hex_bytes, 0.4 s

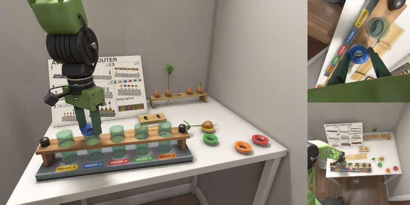R -190 286 449, 1 100 1, -86 0 51, 51. Base. Camera 402, 0 40 92, 100 1 0

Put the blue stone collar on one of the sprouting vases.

80180180C8008008005C7800800800
